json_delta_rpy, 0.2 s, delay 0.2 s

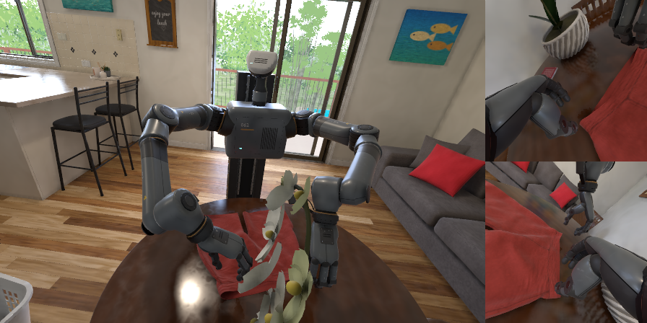R 659 -157 827, 2 10 -100, 20 98 10, 40, tips 17 19 124, 26 75 125, 6 76 125, -15 75 121. L 676 61 818, -7 1 -100, -98 20 7, 44, tips 17 -17 123, 26 -77 124, 6 -77 125, -15 -77 121. Camera 1040 -213 1327, -88 15 -45, 12 99 9

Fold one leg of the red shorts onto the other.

{"right": {"position": {"x": -4.7, "y": 1.3, "z": 23.8}, "rotation": {"roll": 1.0, "pitch": -0.2, "yaw": 0.0}, "grip": 0.55, "thumb": {"thumb_x": 0.0, "thumb_y": -2.2, "thumb_z": 0.0}, "index": {"index_x": 0.2, "index_y": 2.2, "index_z": 0.0}, "middle": {"middle_x": 0.0, "middle_y": 2.1, "middle_z": 0.0}, "ring": {"ring_x": -0.2, "ring_y": 2.2, "ring_z": 0.0}}, "left": {"position": {"x": 0.0, "y": 4.1, "z": 24.0}, "rotation": {"roll": -1.1, "pitch": -3.4, "yaw": -1.7}, "grip": 0.57, "thumb": {"thumb_x": 0.0, "thumb_y": 2.1, "thumb_z": 0.0}, "index": {"index_x": 0.2, "index_y": -1.0, "index_z": 0.0}, "middle": {"middle_x": 0.0, "middle_y": -2.1, "middle_z": 0.0}, "ring": {"ring_x": -0.2, "ring_y": -1.1, "ring_z": 0.0}}}
